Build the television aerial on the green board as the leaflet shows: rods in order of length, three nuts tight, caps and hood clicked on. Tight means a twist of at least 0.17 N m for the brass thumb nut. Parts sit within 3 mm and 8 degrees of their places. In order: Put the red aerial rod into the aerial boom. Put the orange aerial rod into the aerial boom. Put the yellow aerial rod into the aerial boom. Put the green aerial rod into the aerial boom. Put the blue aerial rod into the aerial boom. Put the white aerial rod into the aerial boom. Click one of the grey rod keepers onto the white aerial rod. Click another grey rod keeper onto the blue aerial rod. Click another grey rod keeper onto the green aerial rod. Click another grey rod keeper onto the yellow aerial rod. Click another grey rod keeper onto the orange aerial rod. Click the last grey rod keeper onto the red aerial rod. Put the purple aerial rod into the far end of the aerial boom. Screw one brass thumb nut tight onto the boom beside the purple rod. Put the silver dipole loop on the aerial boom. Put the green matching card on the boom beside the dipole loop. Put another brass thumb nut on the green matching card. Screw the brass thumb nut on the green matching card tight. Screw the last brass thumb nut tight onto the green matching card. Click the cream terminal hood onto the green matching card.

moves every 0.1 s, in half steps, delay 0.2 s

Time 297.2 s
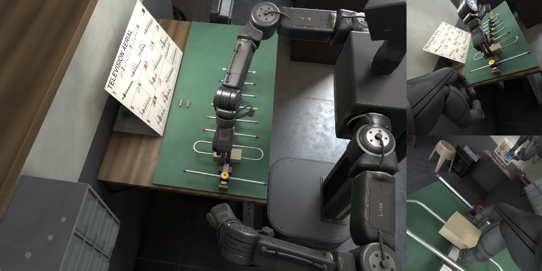C561 R512761381500600500484500401047t513509605i520569606m505569605r492534553l481534548e544699470 L508733314500600500537500407003t515472591i515449592m505463562r491466556l482467550e586702280

R553400509r500500501e517430525
R573408513
R583422516r500499501l500499501
R581436515
R571448513
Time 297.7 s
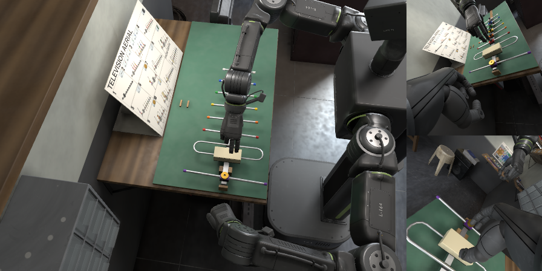C561 R520741383500600500484499401047t513510605i520569606m505569605r492534555l482534549e547685475 L508733314500600500537500407003t515472591i515449592m505463562r491466556l482467550e586702280

R559458510
R541470508
R523484506
hold
hold
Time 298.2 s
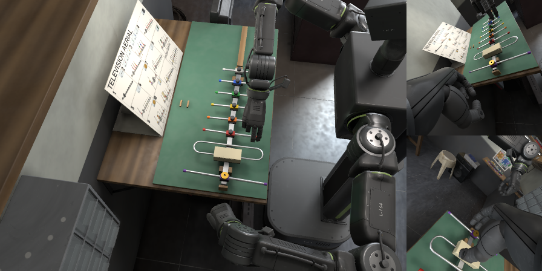C561 R534730385500600499484499401047t513510605i520569606m505569605r492534556l482533550e552675481 L508733314500600500537500407003t515472591i515449592m505463562r491466556l482467550e586702281

hold
hold
hold
hold
hold
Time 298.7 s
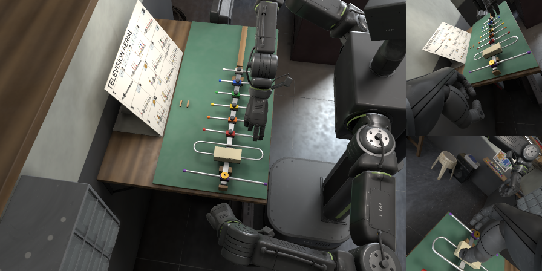C561 R535729385500600500484500401047t513510605i520569606m505569605r492534556l482533550e552674481 L508733314500600500537500407003t515472591i515449592m505463562r491466556l482467550e586702281

hold
hold
hold
hold
hold
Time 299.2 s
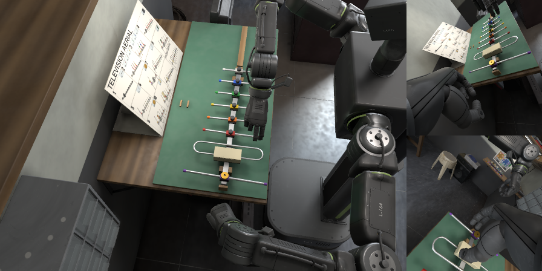C561 R535729385500600500484500401047t513510605i520569606m505569605r492534556l482533550e552674481 L508733314500600500537500407003t515472591i515449592m505463562r491466556l482467550e586702281

done
